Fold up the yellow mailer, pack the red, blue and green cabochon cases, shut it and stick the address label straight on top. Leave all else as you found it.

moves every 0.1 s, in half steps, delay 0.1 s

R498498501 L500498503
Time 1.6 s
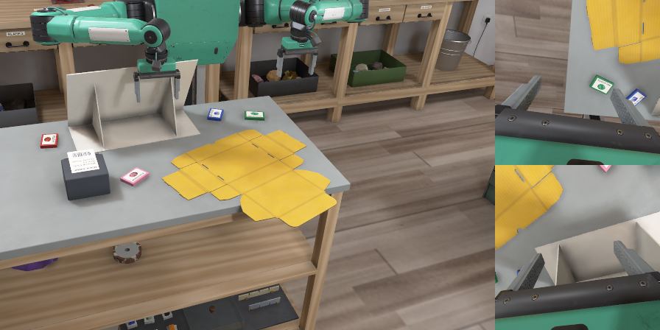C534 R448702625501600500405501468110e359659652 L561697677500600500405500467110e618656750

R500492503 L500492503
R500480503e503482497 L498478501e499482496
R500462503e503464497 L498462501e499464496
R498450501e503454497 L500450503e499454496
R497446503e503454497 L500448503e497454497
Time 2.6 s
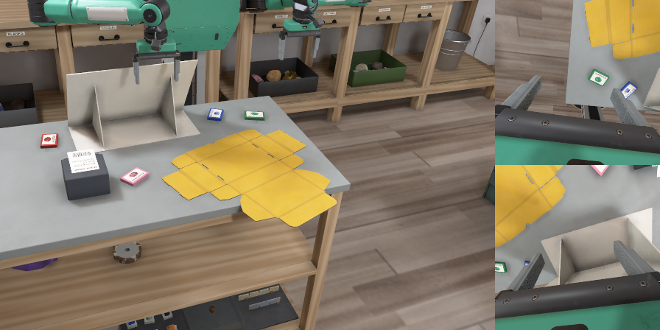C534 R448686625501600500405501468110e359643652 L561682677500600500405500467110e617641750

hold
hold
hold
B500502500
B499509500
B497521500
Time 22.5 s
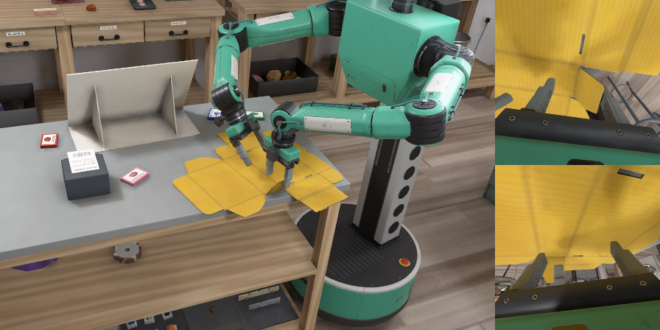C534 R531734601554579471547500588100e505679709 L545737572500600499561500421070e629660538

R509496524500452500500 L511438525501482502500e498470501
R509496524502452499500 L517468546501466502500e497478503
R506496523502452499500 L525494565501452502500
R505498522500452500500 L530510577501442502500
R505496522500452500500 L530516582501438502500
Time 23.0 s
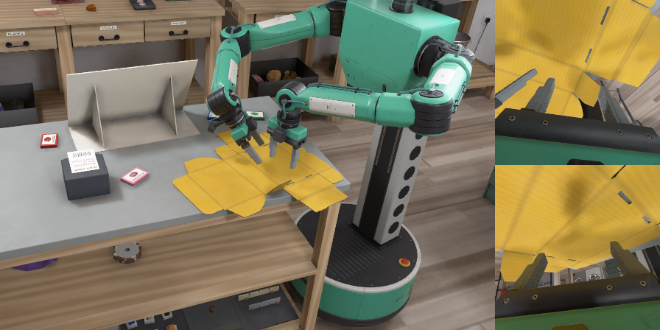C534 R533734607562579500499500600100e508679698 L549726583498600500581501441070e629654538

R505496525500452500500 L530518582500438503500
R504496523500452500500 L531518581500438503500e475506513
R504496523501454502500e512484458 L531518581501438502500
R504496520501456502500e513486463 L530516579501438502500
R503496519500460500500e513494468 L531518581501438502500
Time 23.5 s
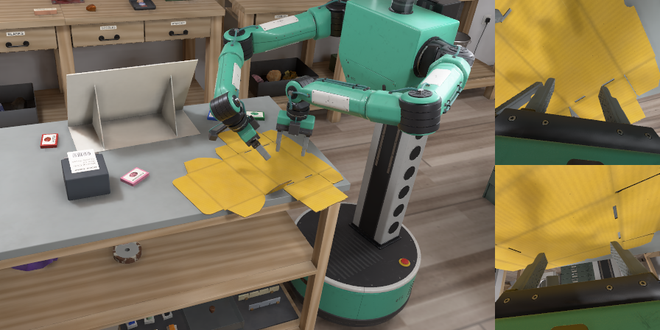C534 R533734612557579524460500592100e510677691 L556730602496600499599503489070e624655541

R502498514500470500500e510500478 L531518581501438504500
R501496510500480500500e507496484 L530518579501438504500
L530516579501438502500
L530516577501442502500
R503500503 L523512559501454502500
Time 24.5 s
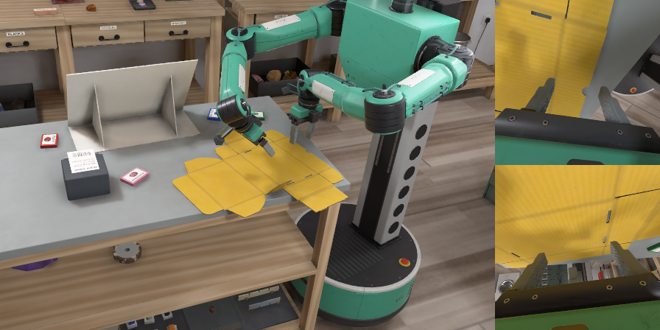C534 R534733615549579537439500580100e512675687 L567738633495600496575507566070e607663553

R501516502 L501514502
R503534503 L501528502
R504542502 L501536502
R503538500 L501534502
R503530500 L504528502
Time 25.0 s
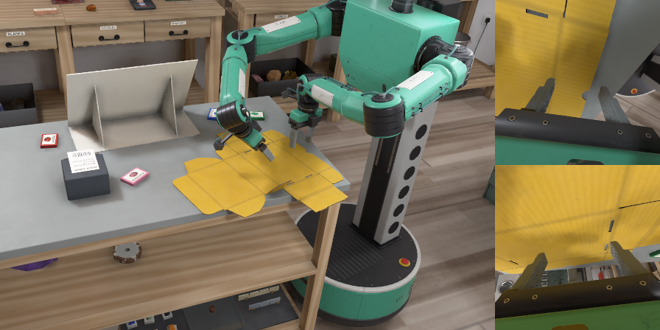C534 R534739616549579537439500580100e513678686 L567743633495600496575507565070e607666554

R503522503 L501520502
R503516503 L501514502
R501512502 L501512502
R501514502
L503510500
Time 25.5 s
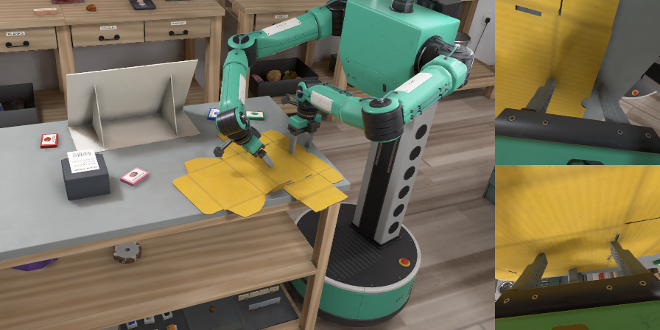C534 R534744616549579537439501580100e514681686 L567747633495600496575507565069e607669554

hold
hold
L499506498
R501516502 L493502495
L489500491
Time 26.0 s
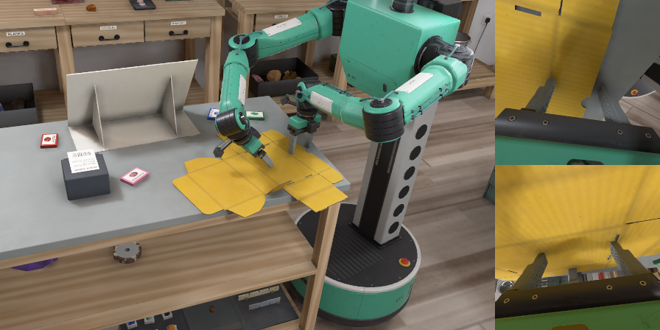C534 R534744616550578537439501580100e514681685 L567747633496600497576505565070e608670554

L484500487
L484500487
L487500490
L492500494
hold
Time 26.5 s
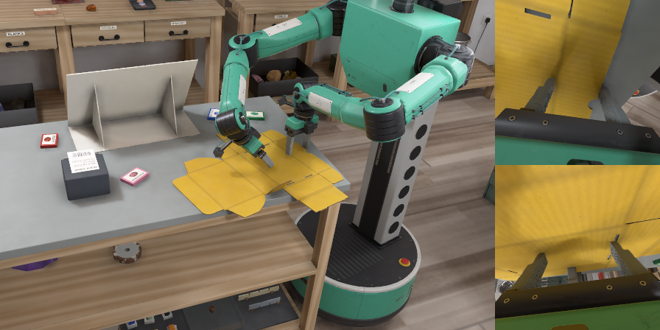C534 R534744616550578537439501580100e514681685 L565747631496600496576505565071e608670553

hold
R500516500 L492500494
R500514500 L491500492499498506500
R500514500 L491496492508498519500
L492490491515496537500
L492484491514498551500
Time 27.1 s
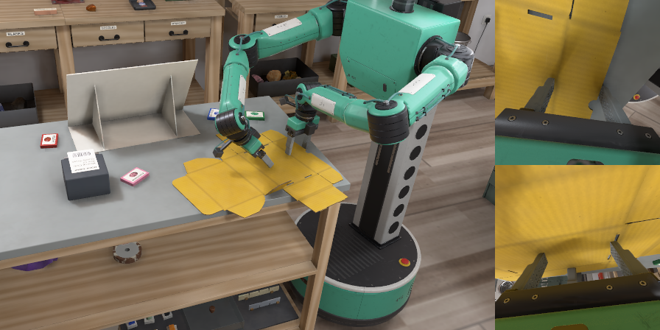C534 R533744615550578537439501579100e514681685 L564747631488599501575508566071e610670551

L494480492508502553500
L495478497498510544500
L492478499489514530500e508492494
L489478499483508514500
L492472499480502501500
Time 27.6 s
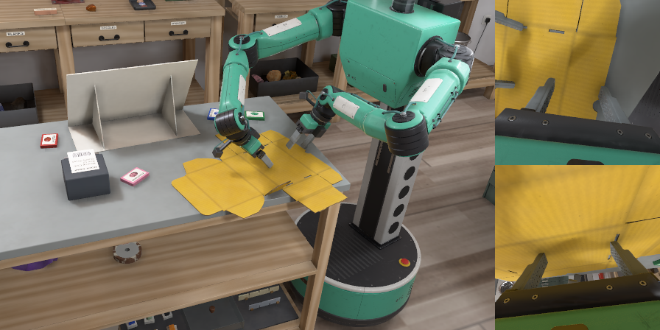C534 R533744615550579537440501580100e514681685 L563742630454589504572534560070e621673544

L491470495478498492500
L485470489478496487500
L481472487480494483500
L480474485483492480500
L479476484486492483500
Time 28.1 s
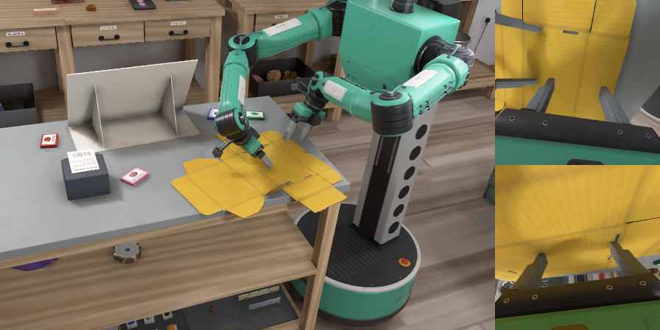C534 R533744615549579537440501580100e514681685 L559735627464592486574537556070e611663550

L476478481487492490500
L472482479485494504500
L469486476484498516500
L468492474484500521500e494488508
L469500476485500520500e492492509
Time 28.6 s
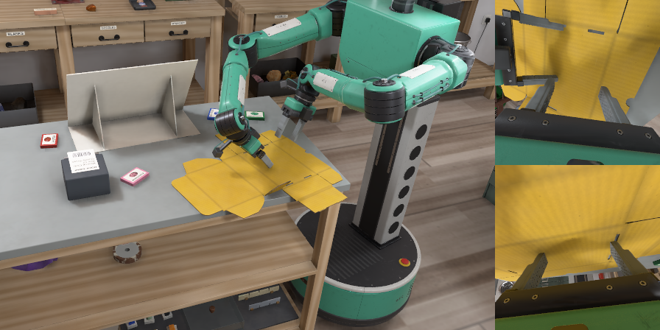C534 R533744615549579537440501580100e514681685 L551730621464589472571545554070e606656555

L471512478487500519500
L472518479489500515500
L480522485492500509500
L487518490495500507500
L493512495
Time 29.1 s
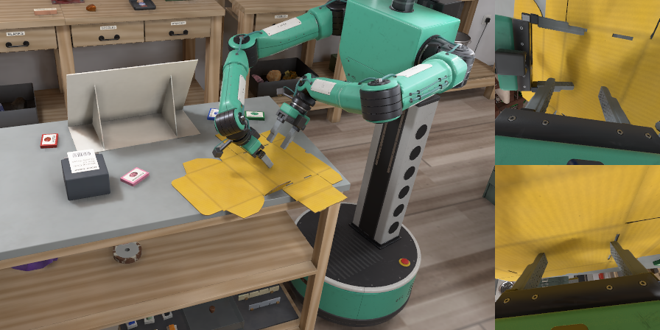C534 R533744615549579537440501580100e514681685 L544734616453580463564559549070e604657556

L499502498500500500500
L507490505505500493500
L515480511510500487500
L524478516516500482500
L528484521518500477500
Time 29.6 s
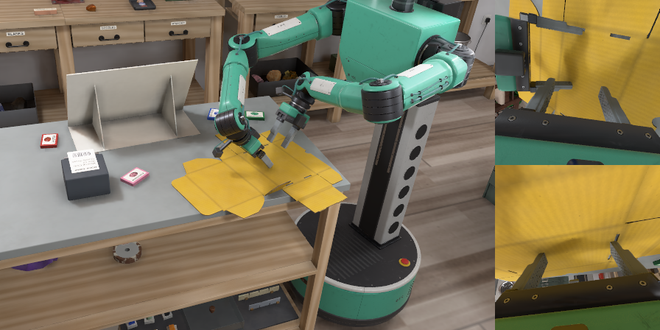C534 R533744615549579537440501580100e514681685 L546732617458585467567553551070e605657556

L529492522519500473500
L532496526519500473500e508500494
L536496527518500477500
L537492526515500480500
L544488521510500487500
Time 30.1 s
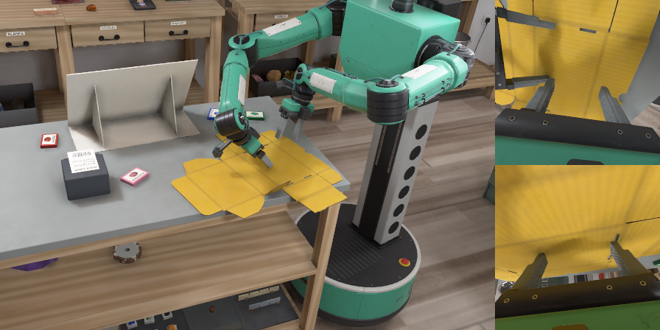C534 R533744615549579537440501580100e514681685 L554730624478596483576528559070e607656553

L549486521506500492500
L543488545
L529492575502500496500
L514498598e436506564
L501506604e432512578
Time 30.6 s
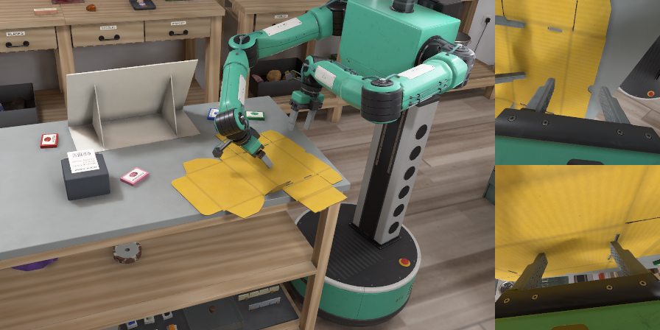C534 R533744615549579537440501580100e514681685 L564728637484598487578521560070e604657556

L484518599502500499500e434518584
L465530589503500497500
L458542574505500496500
L462552561
L471550540
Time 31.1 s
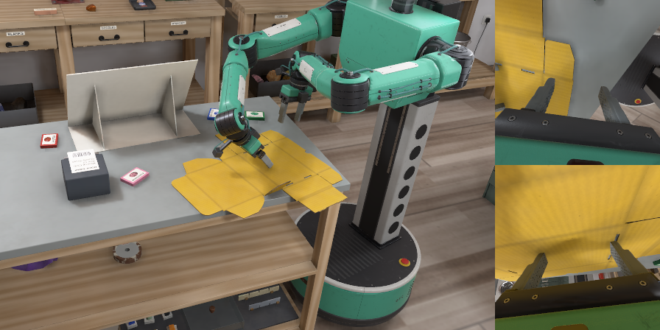C534 R533744615549579537440501580100e514681685 L556735660486598489578518560070e588663577

L482540523
L494524508
L498508501
hold
hold
hold
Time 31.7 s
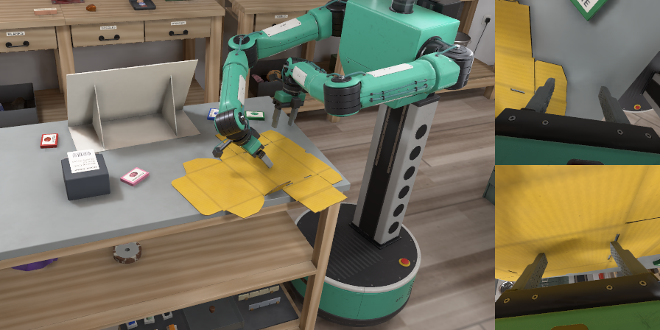C534 R533744615549579537440501580100e514681685 L553743665486598489578518560070e585669584

L507500486502500499500
L514500470503498497500
L523498444505496496500
L531498425505496493500e543492427
L535500414505496493500
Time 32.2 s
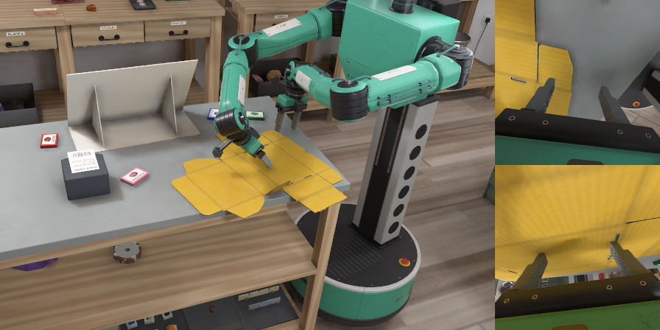C534 R533744615549579537440501580100e514681685 L556743656488599491577515562070e589669577

L536500412505494493500
R505516506 L534502416505494493500
R505518506 L529504426503496495500
R506520508 L522512445502498496500
R506522508 L511518470503498497500
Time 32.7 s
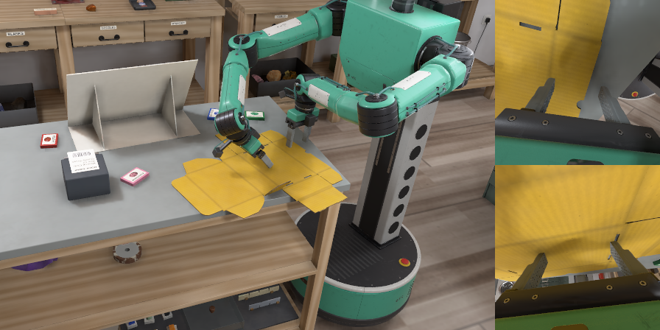C534 R533744615549579537440501580100e514681685 L565744635494600495575508565070e604668557

L501520486
L498518494
L492510494
L485502489
L481502487498500501500
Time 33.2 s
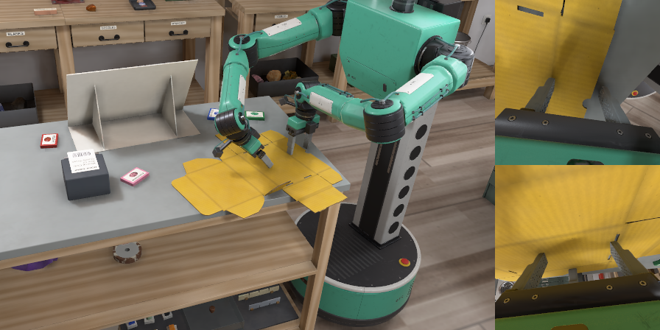C534 R533744615549579537440501580100e514681685 L565747632495600497575506566070e608670553

L484502487
L487502490
L488502492
hold
hold
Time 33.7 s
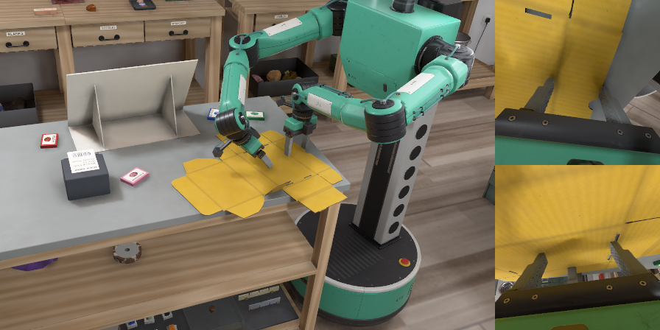C534 R533744615549579537440501580100e514681685 L564748630496600497575505565072e609670553

L489496491505498522500e526496475
L489490491515496540500
L488484489514498551500
L488480489507502555500
L486478493496508545500
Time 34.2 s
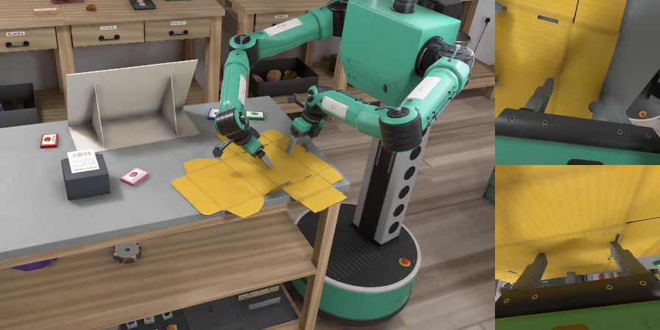C534 R533744615549579537440501580100e514681685 L564745630471595507573517566072e617672546

R508524509 L485476494487512532500
L484474493480508517500
L481470490478500505500
L476468484476494496500
L472470482477494491500
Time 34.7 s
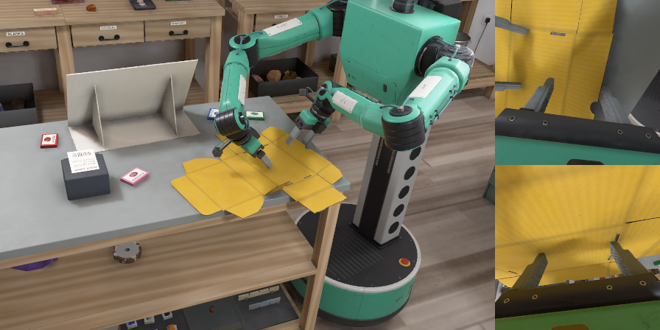C534 R533744615549579536440501580100e514681685 L562739630457590499574536558072e619670545

L477482485485494494500
L484494490493496501500
hold
hold
L484490487491496495500
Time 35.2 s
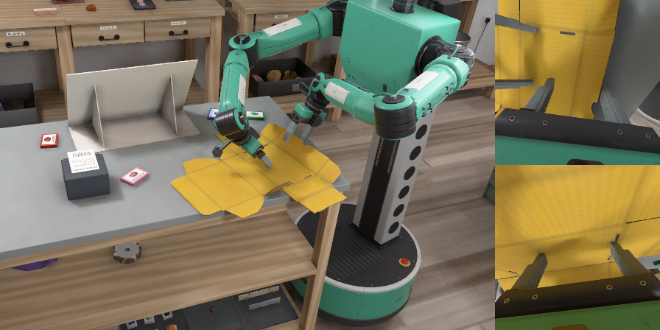C534 R533744615549579536440501580100e514681685 L560736628462592491574536556071e613664549

L473482481484492487500e470464523
L471478480483492489500
L472478482484492493500
L469480479484494506500
R508522509 L464482475484496518500
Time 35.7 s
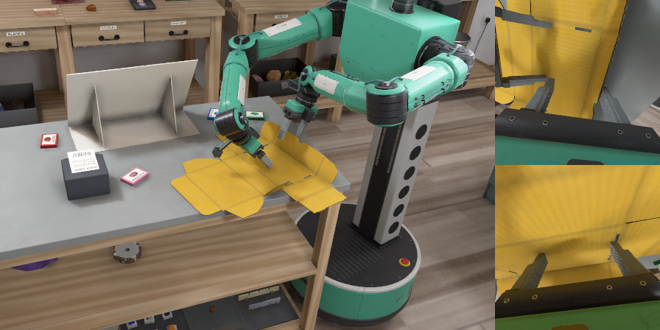C534 R533744615549579537440501580100e514681685 L554731623470592477574538556070e606657554

R504520505 L464490473484498521500
R500516503 L464500473484500521500
R498516501 L467512476485500520500
L468520477489500517500
L475522482492500512500
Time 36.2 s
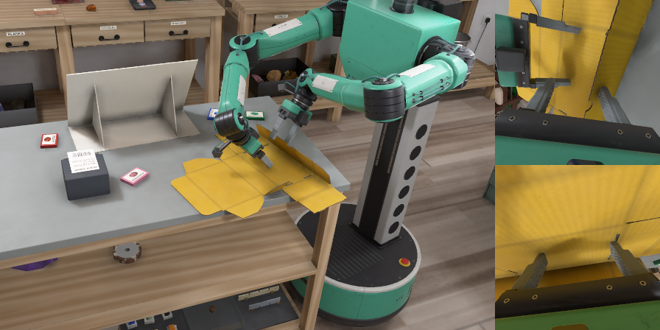C534 R533744615550578537440501580100e514682684 L546731617456583466566556551070e605656555

L483522489494500508500
L489516493
L495510497500500500500e498498501
L503500503503500495500
L511490509508500488500
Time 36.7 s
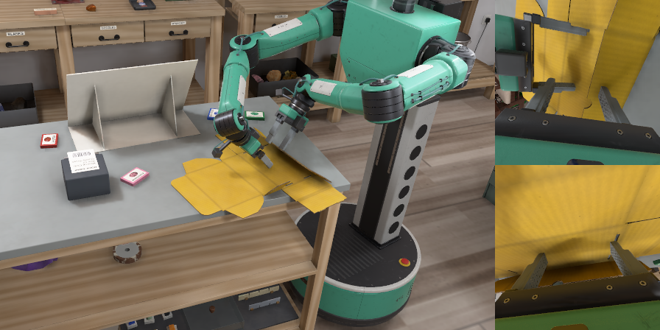C534 R533744615550578537440501580100e515682684 L544733616454581464565558549069e605657556

L520486515514500483500
L527486519518500477500
L529490522521500475500
L531496524521500475500
L535496526518500477500
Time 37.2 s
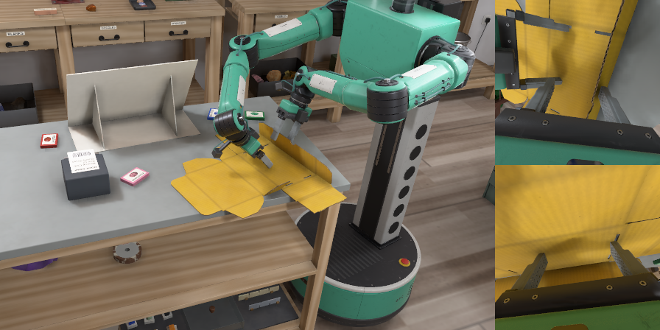C534 R533744615550578537440501580100e515682684 L550731620470593477573538557070e607656554

L537492526515500480500
L543488524511500485500
L546488521506500492500e506490495
L540488545503500495500e485492513
L529492575e455500543
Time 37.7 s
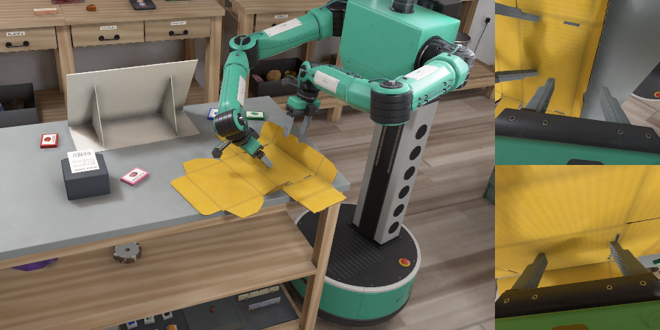C534 R533744615550578537440501580100e514682684 L561728629483598487577522560070e607656553

L516500597
L502506605500500497500
L480518598503500497500
L464530588503500497500
L458544574503500497500
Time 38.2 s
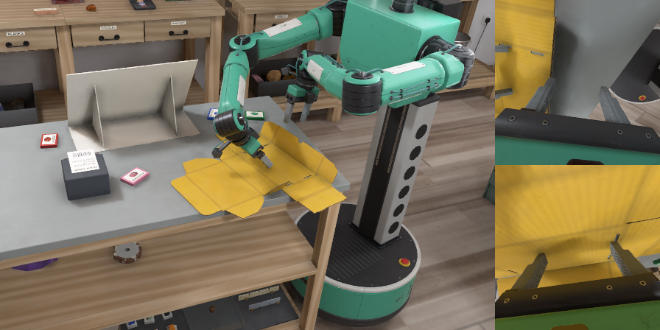C534 R533744615550578537440501580100e515682684 L560730652485598488578520560070e594659569

L460552562503500497500
L471550540
L482542523
L492524509
L498508501
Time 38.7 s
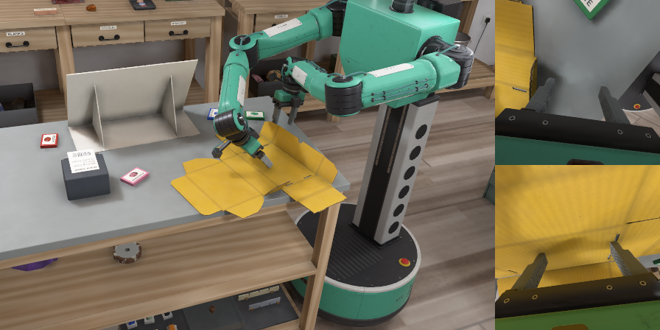C534 R533744615550578537440501580100e515682684 L552742664486598489578518560070e585669583

hold
hold
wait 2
L500500497
L497500497
hold
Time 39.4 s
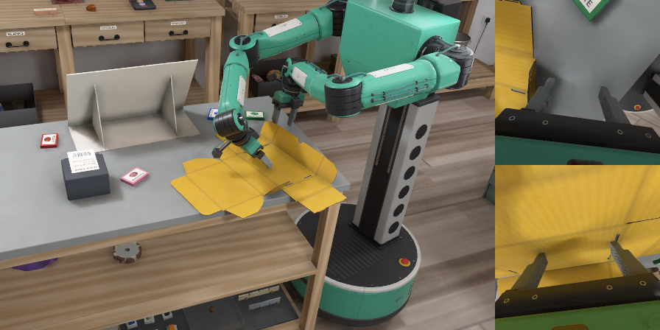C534 R533744615550578537440501580100e515682684 L552743664486598489578518560070e585669583

hold
hold
L500506500500500500468
L496510498
L480510488498502501500e500498500
L461504475497502505500e500488497
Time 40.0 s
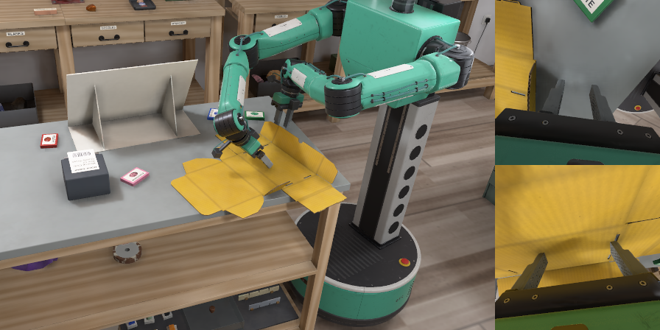C534 R533744615550578537440501580100e515681684 L550745663486598489578518560038e585670584

L451500460498500501500
L454496448503500495500
L467490436511500485500
L490488432517500480500
L516492432516498482500
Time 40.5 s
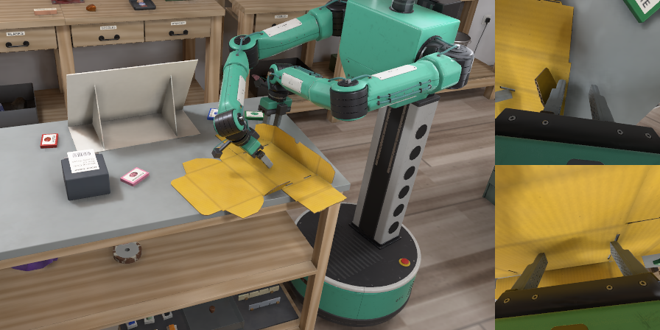C534 R533744615550578537440501580100e515682684 L541743651491599493579511560038e588669578

L537500432511500485500
L547504437e545500442
L546504443e545492444
L538502458
L525502477
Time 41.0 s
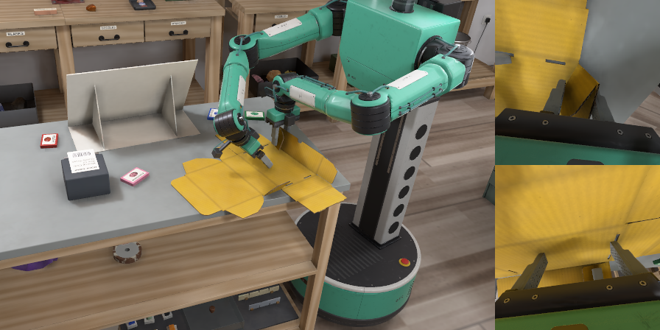C534 R533744615550578537440501580100e515681684 L551743635499600500580501560038e600669561

L501500502
L482500523
L467500538
L461500543
L463500546
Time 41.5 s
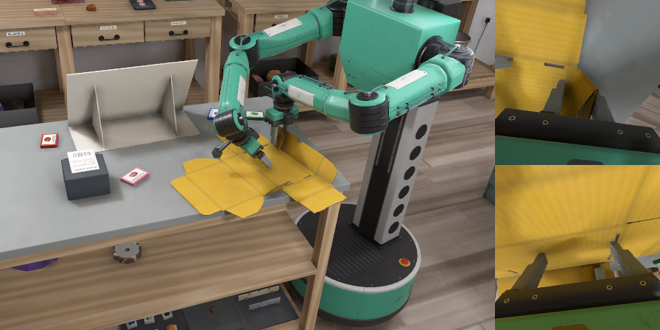C534 R533744615550578537440501580100e515681684 L547743640500600500580500560038e597670565

L472500547
L490500547e474502537
L513498547e482496525
L531498540497500505500
L543498527495500509500
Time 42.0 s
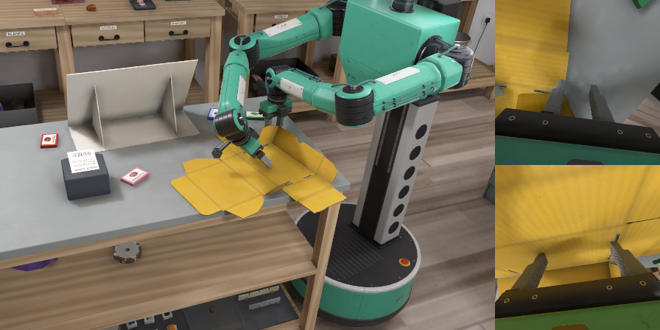C534 R533744615550578537440501580100e515681684 L545743651500600499580501561038e591670573

L562498506492500512500
L579498479491500511500
L589500441494500508500
L592500407497498505500e570486410
L594502390497498503500e587480401
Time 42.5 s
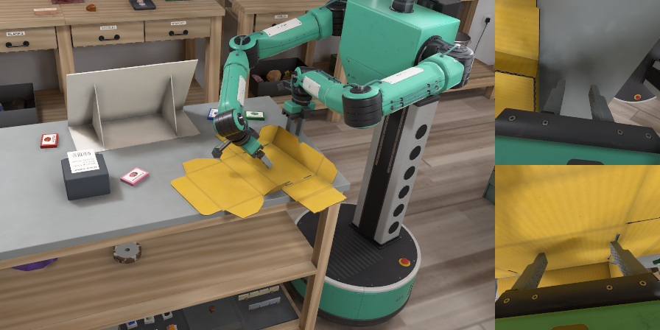C534 R533744615550578537440501580100e515681684 L564743646490599493579513560038e595668567

L594500390498500501500e601480402
L595500389498500501500e615482407
L592502392497500503500
L589502392497500503500
L585502395496500501500
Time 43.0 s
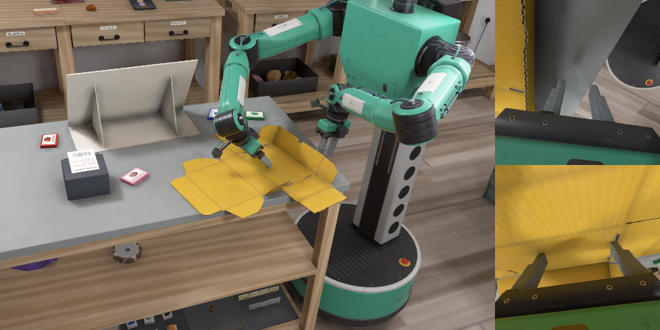C534 R533744615550578537440501580100e515682684 L589743617487599491578516560038e624663541

L563504413496500501500
L536506431497500503500e595486473
L498506447497500503500
L468504459497500503500
L445500465499500498500
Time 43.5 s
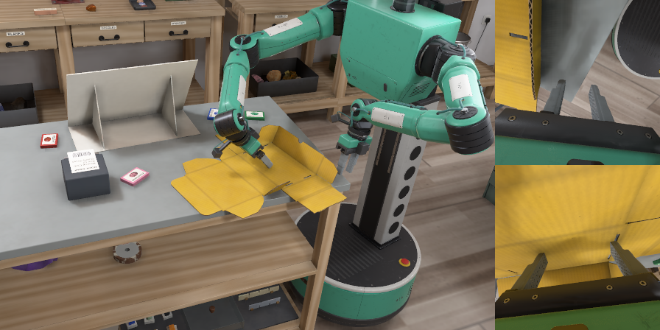C534 R533744615550578537440501580100e515681684 L599745597484598488578520560038e653660530

L434496471505500493500
L433492488511500485500
L432488510516500479500
L437490537515500480500e422492526
Re502504496 L444496555510500487500e418500530
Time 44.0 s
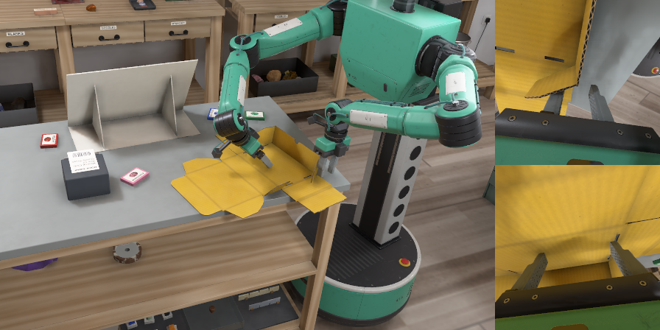C534 R533744615550578537440501580100e515681684 L583743594496600497579505561038e646657532

L455502561505500493500e423510530
L459502560e432506531
L473506549
L486502530
L501498502
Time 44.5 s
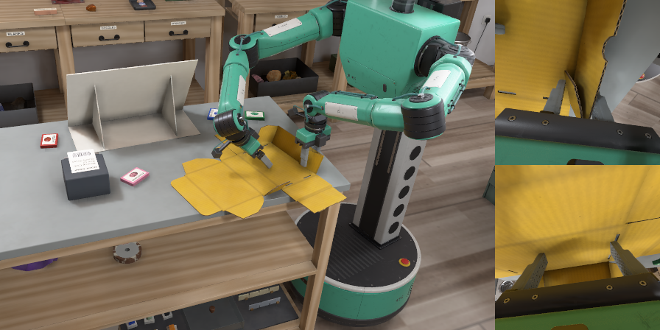C534 R533744614550578537440501580100e515681684 L572744608500600500579500561038e627658539

L516500476
L527500457
L531500450
L535500452
L533500459
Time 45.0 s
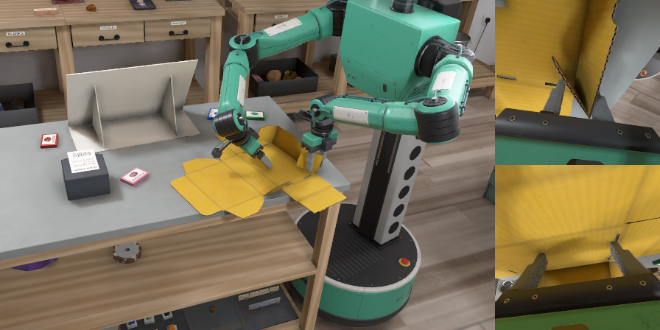C534 R533744614550578537440501580100e514681684 L578743599500600500579500561038e638657534

L524500475
hold
hold
hold
L498500501
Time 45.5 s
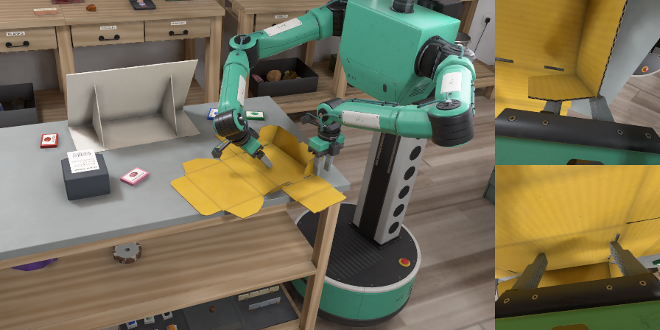C534 R533744614550578537440501580100e514681684 L582743595500600500579500561038e642657533

hold
L498500501
hold
L498500501
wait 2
L507488489500500500532e513488497
Re503508497 L512474474500498500500e529478491
L511464460500488500500
